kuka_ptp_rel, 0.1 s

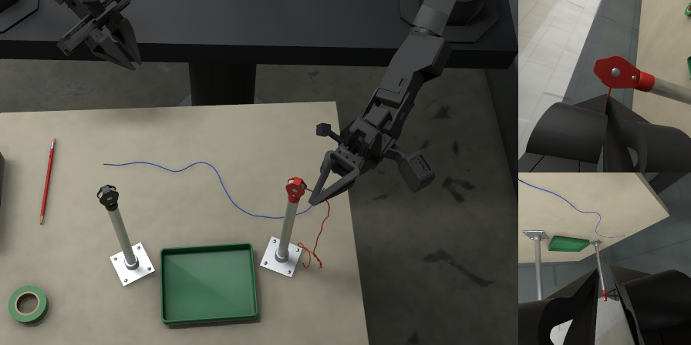R joints 51 -10 138 1 -10 -4, 327 -144 184, 56 68 -48, -79 61 -5, 14. L joints 27 23 89 151 21 -60, 626 145 288, 80 -60 -6, -8 -1 -100, 0. Camera 1031 22 1178, -45 4 -89, 1 100 4

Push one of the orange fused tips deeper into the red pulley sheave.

L: PTP_REL {A1 -0.04, A2 0.04, A3 -0.05, A4 0.00, A5 0.00, A6 0.09}
